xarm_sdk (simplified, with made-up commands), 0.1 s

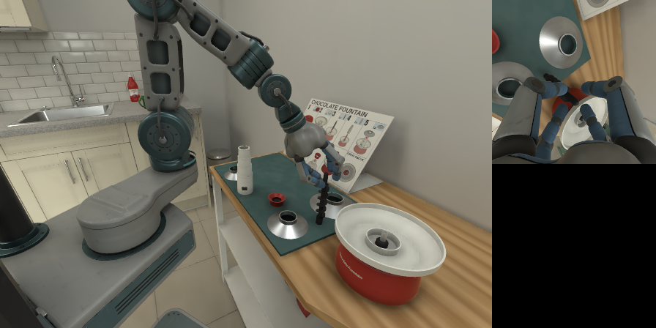R 430 -320 173, 24 -49 -84, -36 -85 39, 38, tips 0 -29 157, 30 0 157, 0 29 157, -29 0 158. Base. Camera -130 -404 468, 78 45 -44, 49 -87 -3
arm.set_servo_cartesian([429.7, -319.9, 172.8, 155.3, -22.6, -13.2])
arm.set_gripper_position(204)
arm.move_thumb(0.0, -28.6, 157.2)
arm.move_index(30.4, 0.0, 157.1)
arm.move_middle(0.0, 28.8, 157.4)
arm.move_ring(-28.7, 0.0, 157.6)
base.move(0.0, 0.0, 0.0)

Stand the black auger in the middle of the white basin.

arm.set_servo_cartesian([429.7, -319.3, 172.2, 155.3, -22.7, -13.2])
arm.set_gripper_position(164)
arm.move_thumb(0.0, -24.9, 157.1)
arm.move_index(23.8, 0.0, 157.1)
arm.move_middle(0.0, 24.1, 157.3)
arm.move_ring(-24.0, 0.0, 157.5)
